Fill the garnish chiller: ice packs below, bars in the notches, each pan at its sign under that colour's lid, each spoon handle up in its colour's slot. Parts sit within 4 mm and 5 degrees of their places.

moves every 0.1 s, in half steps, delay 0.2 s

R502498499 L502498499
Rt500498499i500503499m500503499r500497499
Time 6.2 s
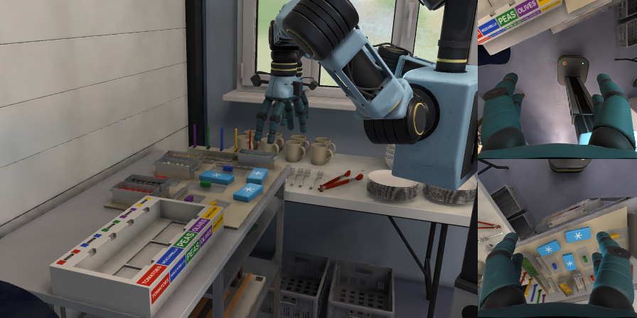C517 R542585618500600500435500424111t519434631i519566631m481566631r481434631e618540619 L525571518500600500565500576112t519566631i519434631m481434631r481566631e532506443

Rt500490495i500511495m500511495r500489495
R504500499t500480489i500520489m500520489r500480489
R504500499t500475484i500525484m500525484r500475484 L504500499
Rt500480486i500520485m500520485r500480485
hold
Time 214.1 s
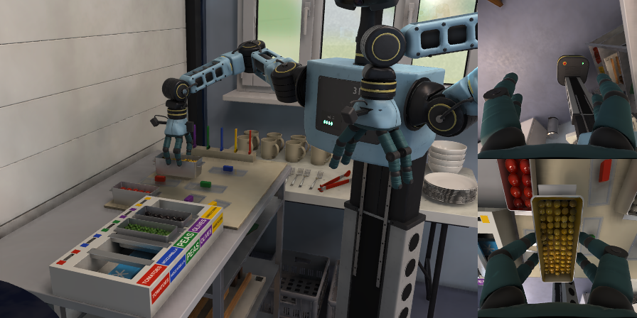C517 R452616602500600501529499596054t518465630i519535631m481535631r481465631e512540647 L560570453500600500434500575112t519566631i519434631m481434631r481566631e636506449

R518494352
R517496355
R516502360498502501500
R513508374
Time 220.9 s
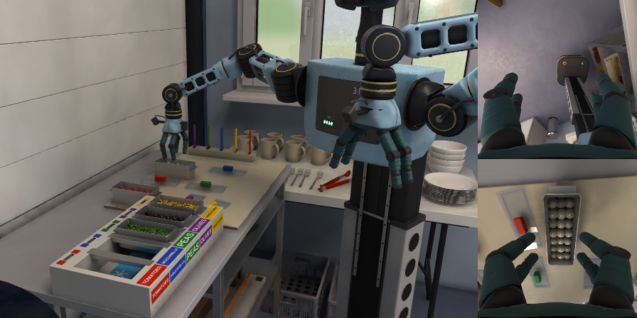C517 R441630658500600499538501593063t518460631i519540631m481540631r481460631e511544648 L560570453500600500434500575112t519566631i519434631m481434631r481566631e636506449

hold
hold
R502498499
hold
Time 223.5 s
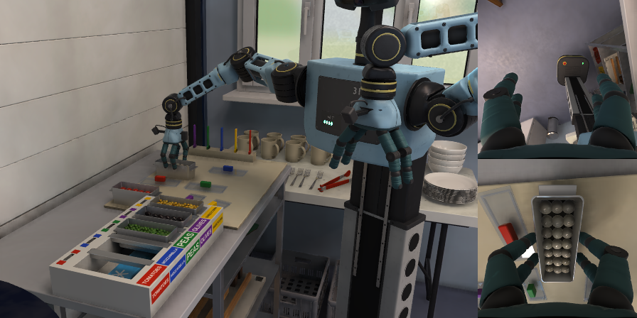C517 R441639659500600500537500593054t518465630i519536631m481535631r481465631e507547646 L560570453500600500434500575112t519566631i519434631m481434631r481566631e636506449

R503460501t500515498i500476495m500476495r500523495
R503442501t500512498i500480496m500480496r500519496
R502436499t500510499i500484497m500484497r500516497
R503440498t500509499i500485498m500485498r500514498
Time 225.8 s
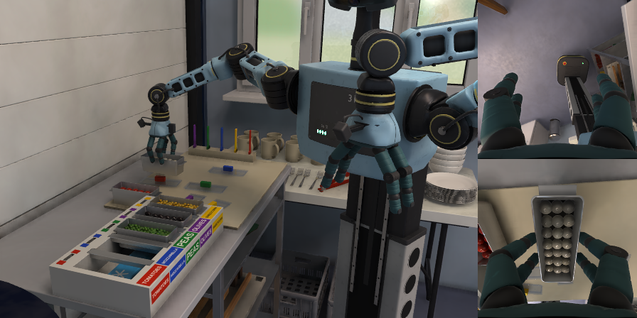C517 R433626634500600501537499593054t518465631i519536631m481535631r481465631e505542627 L552571428500600501434500575112t519566631i519434631m481434631r481566631e629506428

hold
hold
hold
hold
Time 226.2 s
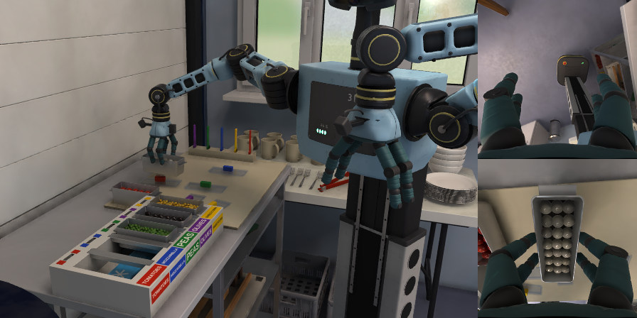C517 R434627637500600499537501593054t518465631i519536631m481535631r481465631e504542624 L553570432500600499434500575112t519566631i519434631m481434631r481566631e629506426

hold
hold
hold
hold
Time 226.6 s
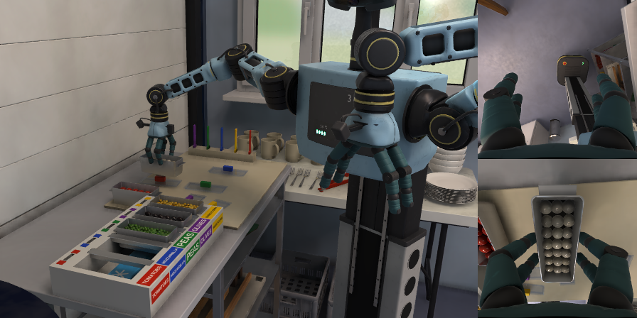C517 R433626635500600500537500593054t518465631i519536631m481535631r481465631e504542624 L552571429500600500434500575112t519566631i519434631m481434631r481566631e628506426

hold
R502496496
hold
hold
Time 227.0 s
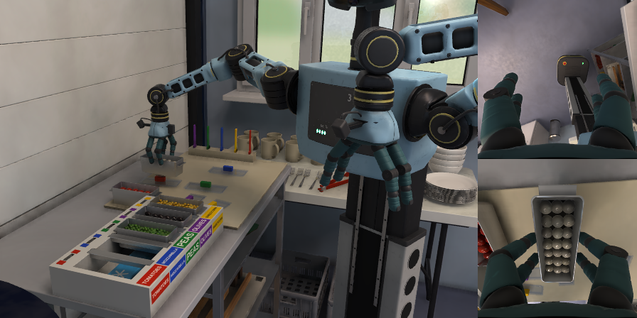C517 R433627636500600500537500593054t518465631i519536631m481535631r481465631e503542624 L552570430500600500434500575112t519566631i519434631m481434631r481566631e628506426

R505484492
R503466479
R504452447
R506446410500498500500
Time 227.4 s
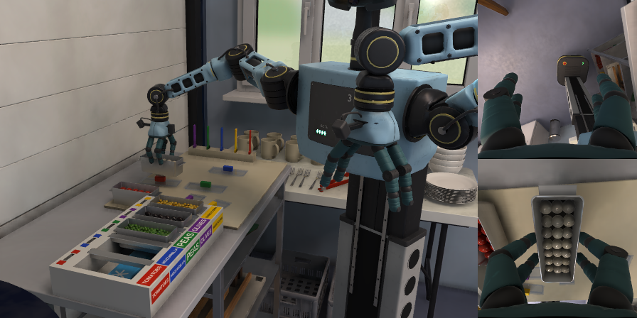C517 R433626635500600500537500593054t518465631i519536631m481535631r481465631e504542624 L552570430500600500434500575112t519566631i519434631m481434631r481566631e628506426

R505450380
R506458362
R506468355500498500500e490494495
R508474351e478504493
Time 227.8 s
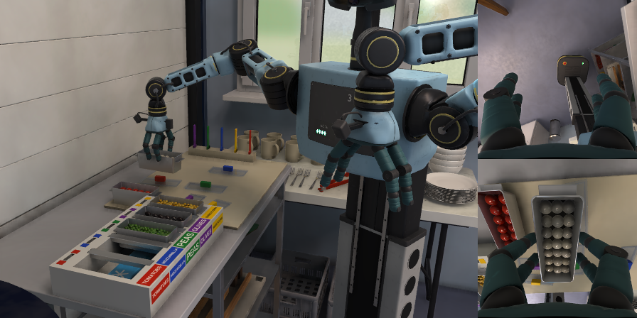C517 R433618621500600500537500593054t518465631i519536631m481535631r481465631e506538625 L552570430500600500434500575112t519566631i519434631m481434631r481566631e628506426

R507478350
R509482349498498501500
R508484347
R509486349497496499500
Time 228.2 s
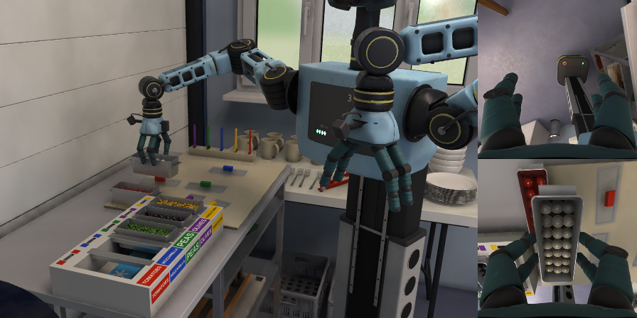C517 R434615598500600501536499593054t518465631i519536631m481535631r481465631e504538624 L552570430500600500434500575112t519566631i519434631m481434631r481566631e628506426

R509486349
R509486349
R507486350
R507486350498498501500
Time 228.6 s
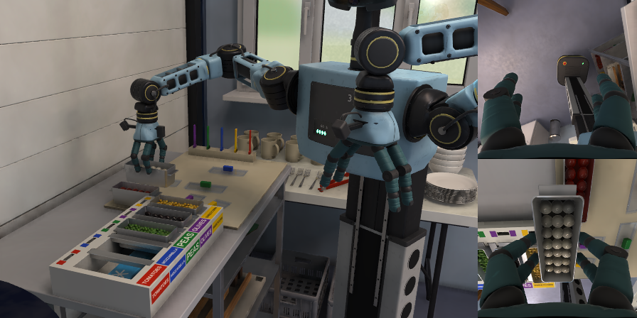C517 R435613574500600501535499594054t518465631i519536631m481535631r481465631e495541620 L552570430500600500434500575112t519566631i519434631m481434631r481566631e628506426

R507488350
R509490349498498501500
R508492347
R508494347500498500500
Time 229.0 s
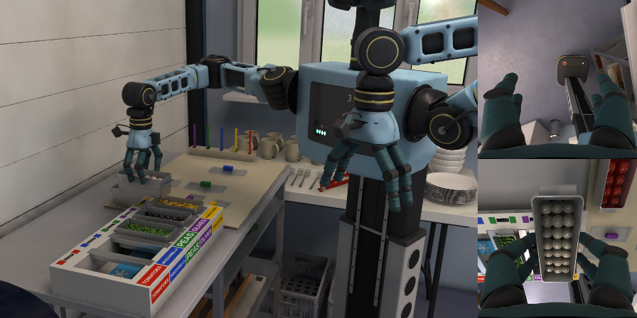C517 R435611550500600501534499594054t518465631i519536631m481535631r481465631e483548612 L552570430500600500434500575112t519566631i519434631m481434631r481566631e628506426

R509498349e431552390
R509500349498496501500
R508506351
R509512356
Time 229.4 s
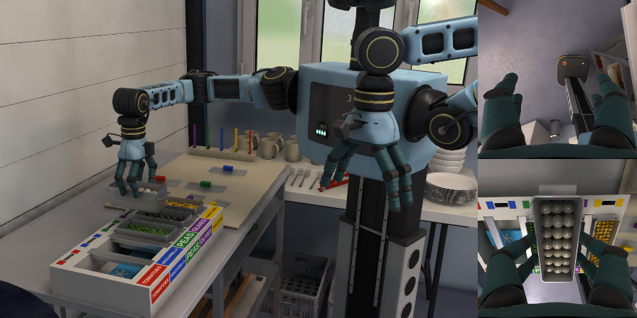C517 R436611526501600501533499594054t518465631i519536631m481535631r481465631e470559597 L552571430500600500434500575112t519566631i519434631m481434631r481566631e628506426

R508524370
R508532387498498501500
R506538417
R505542446
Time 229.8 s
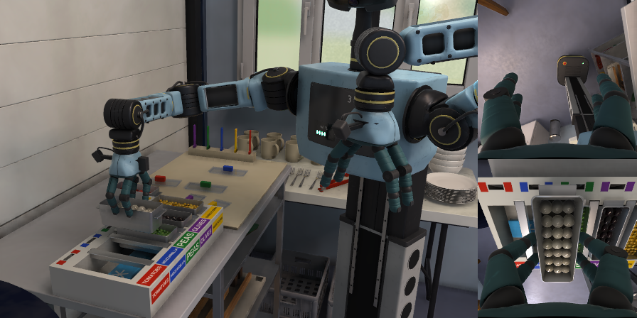C517 R436614504500600501532499595054t518465631i519536631m481535631r481465631e463564577 L552571429500600500434500575112t519566631i519434631m481434631r481566631e628506426

R503534472
hold
hold
hold
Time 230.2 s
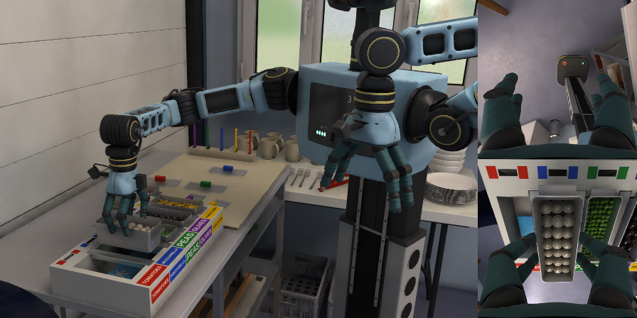C517 R437620494500600500531499595054t518465631i519536631m481535631r481465631e462568567 L552571429500600500434500575112t519566631i519434631m481434631r481566631e628507426

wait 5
R502498503
R501498504
hold
hold
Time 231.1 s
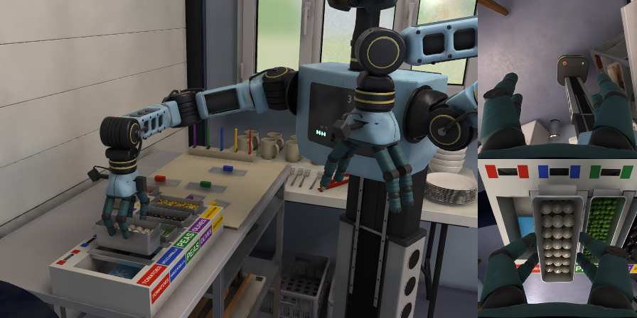C517 R437621494500600500531500595054t518465631i519536631m481535631r481465631e462568567 L552571429500600500434500575112t519566631i519434631m481434631r481566631e628507426

hold
R504496502
R504498502
R504500502
R504504502
R504514502
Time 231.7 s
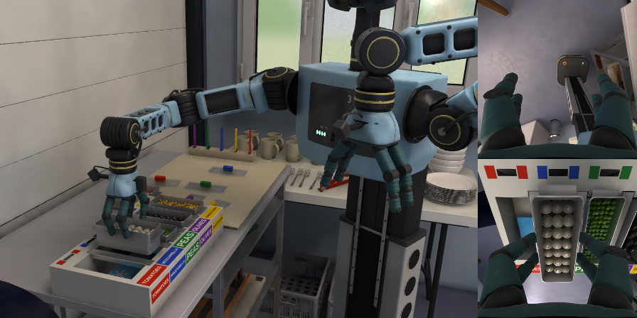C517 R437621495500600500531500595054t518465631i519536631m481535631r481465631e462568567 L552571429500600500434500575112t519566631i519434631m481434631r481566631e628507426

R504526502
R503538501
R503546501
R501546502
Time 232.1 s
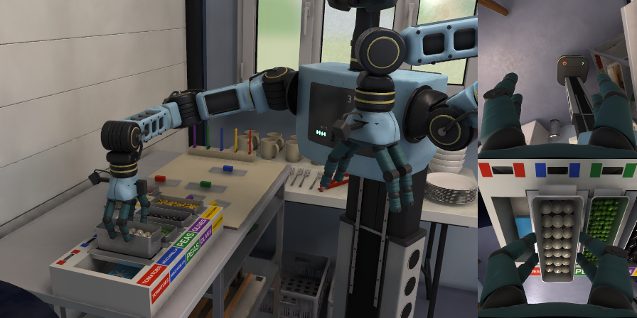C517 R437624495500600500531500595054t518465631i519536631m481535631r481465631e462569567 L552571429500600500434500575112t519566631i519434631m481434631r481566631e628507426

R501540502
R502528503
R503516501
hold
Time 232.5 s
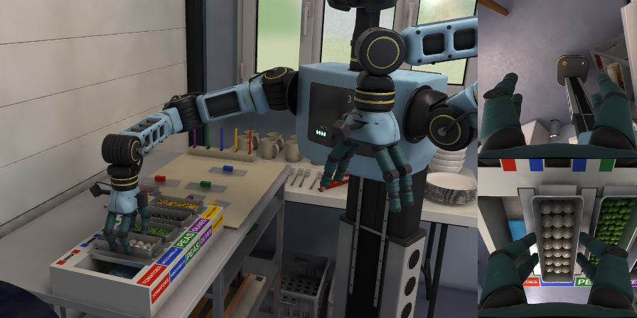C517 R437631495500600500531500595054t518465631i519536631m481535631r481465631e463571567 L552571429500600500434500575112t519566631i519434631m481434631r481566631e628507426

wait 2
Rt500505500i500492499m500492499r500508499
R501498502t500500501i500501500m500501500r500500501
Rt500498500i500502500m500502500r500498500
R501494502t500496500i500504500m500504500r500496500
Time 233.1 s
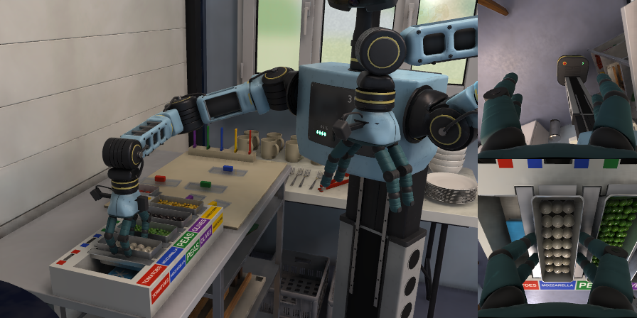C517 R437633495500600500531500595055t518465631i519536631m481536631r481464631e463572567 L552571429500600500434500575112t519566631i519434631m481434631r481566631e628507426

R502474503
R501454509t500499500i500501500m500501500r500499500
R495448544t500498500i500501500m500502500r500498500
R487454583i500501500
R479472619
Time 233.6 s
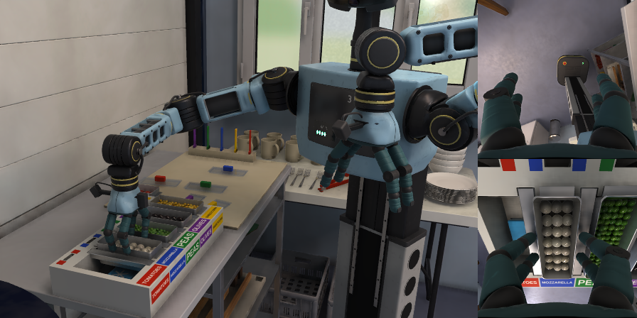C517 R437630495500600500531500595062t518461631i519539631m481539631r481461631e463571567 L552571429500600500434500575112t519566631i519434631m481434631r481566631e628507426

R477486637
R475494645
R476500647
R474500646
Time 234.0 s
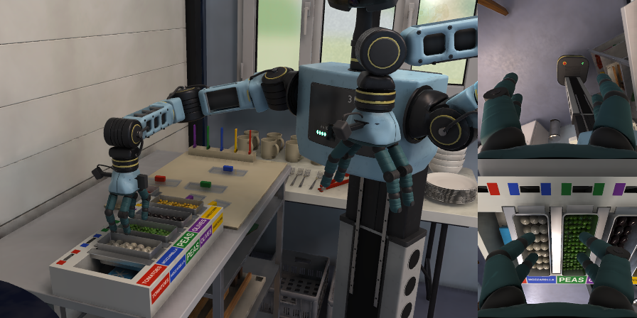C517 R434624510500600499531501595063t518460631i519540631m481540631r481460631e464567581 L552571429500600500434500575112t519566631i519434631m481434631r481566631e628507426

R475500645
R475500645503502501500
R476500647
R475500648
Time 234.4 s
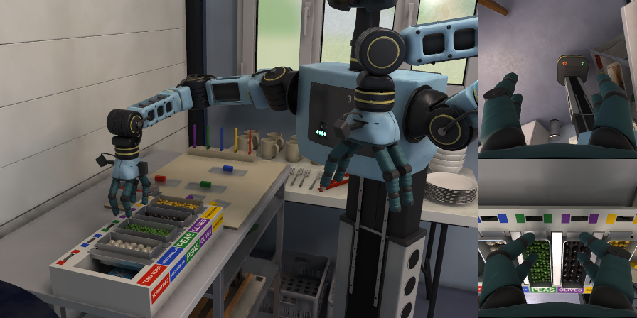C517 R430625533500600499531501595064t518460631i519540631m481540631r481460631e471561598 L552570430500600500434500575112t519566631i519434631m481434631r481566631e628507426

R476500647
R475500645
R475502645
R476504642
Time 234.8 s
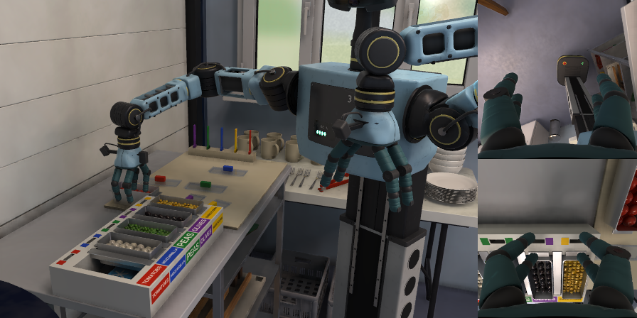C517 R425625556500600500532500595064t518460631i519540631m481540631r481460631e479553609 L552570430500600500434500575112t519566631i519434631m481434631r481566631e628507426

R477508637
R480514623
R483520606
R488526577
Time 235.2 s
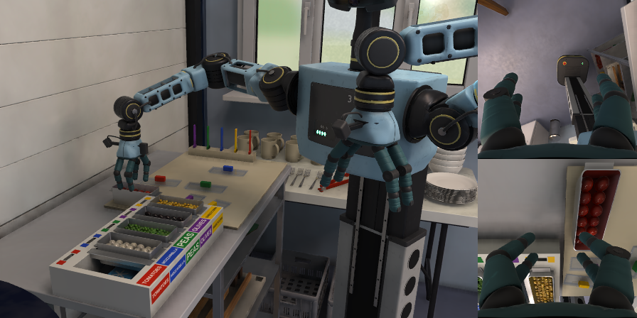C517 R421626579500600500532500595064t518460631i519540631m481540631r481460631e485547614 L552570430500600500434500575112t519566631i519434631m481434631r481566631e628507426

R493526552
R500520529
hold
hold
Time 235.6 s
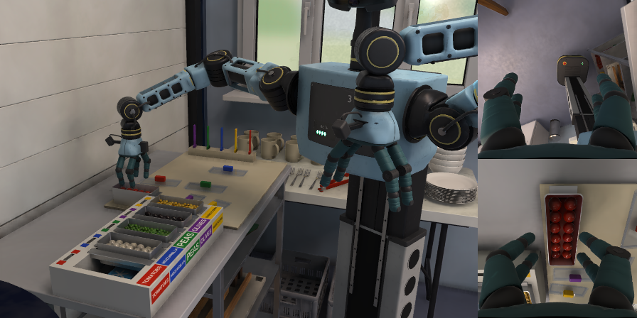C517 R418630593500600500532500595064t518460631i519540631m481540631r481460631e486546615 L552570430500600500434500575112t519566631i519434631m481434631r481566631e628507426

R503500501
hold
hold
hold
hold
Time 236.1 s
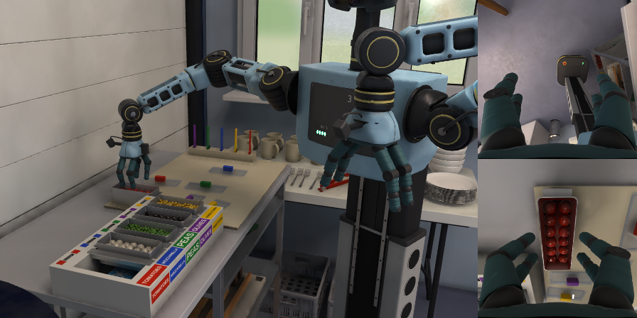C517 R418632595500600501532500595064t518460631i519540631m481540631r481460631e486546615 L552570430500600500434500575112t519566631i519434631m481434631r481566631e628507426

hold
R503498498
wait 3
R503500501500502500500
R503502501
R503514501
R503524501
R504532499
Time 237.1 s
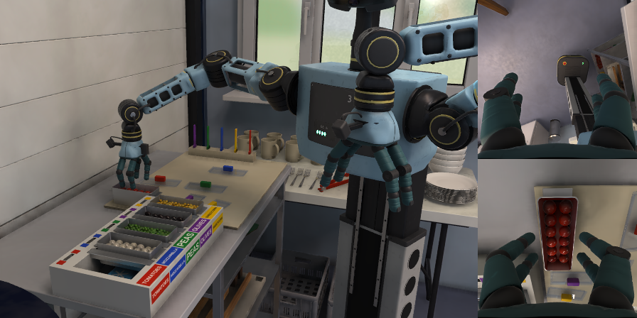C517 R418632595500600501533500595064t518460631i519540631m481540631r481460631e486546615 L552570430500600500434500575112t519566631i519434631m481434631r481566631e628506426

R504534499
R503526501
R503516501
hold
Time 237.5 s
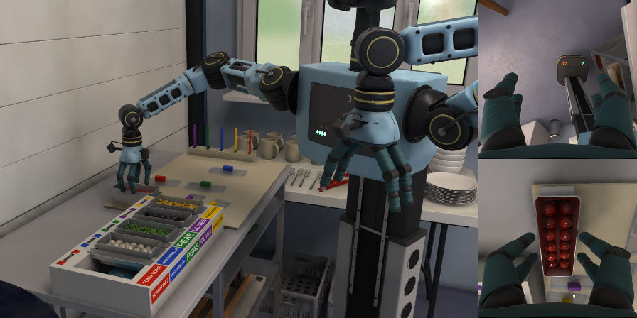C517 R418636595500600500533500594064t518460631i519540631m481540631r481460631e485548614 L552570430500600500434500575112t519566631i519434631m481434631r481566631e628507426

hold
hold
Rt500505500i500495500m500495500r500505500
hold
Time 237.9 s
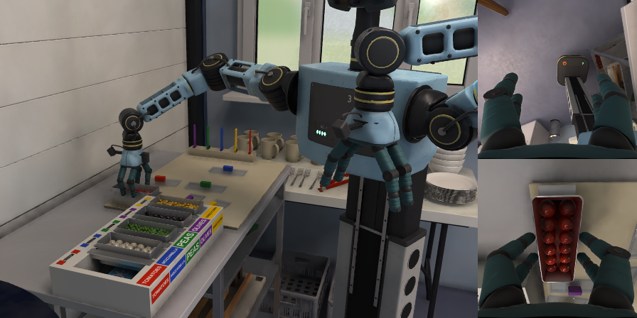C517 R418639595500600501533499594064t518460631i519540631m481540631r481460631e484549613 L552570430500600500434500575112t519566631i519434631m481434631r481566631e628507426

Rt500505500i500495500
Ri500496500m500496500r500504500
Rt500512498i500480497m500481497r500519497
Rt500522495i500466491m500466491r500533491
Rt500524494i500463488m500463488r500536488
R502490499t500520496i500469491m500469491r500531491
R503484501t500516497i500475494m500475494r500525494
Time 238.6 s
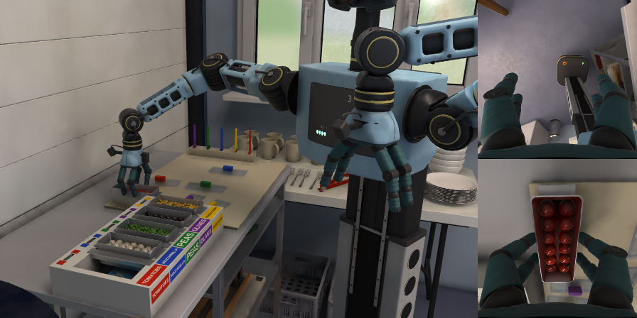C517 R418639595500600501533499594053t518465631i519535631m481535631r481465631e484549613 L552570430500600500434500575112t519566631i519434631m481434631r481566631e628507426

R503478501t500512498i500480496m500480496r500519496
R504476499t500510499i500483497m500484497r500516497
Rt500509499i500485497m500486497r500514497
R503486501t500508499i500486498m500487498r500513498
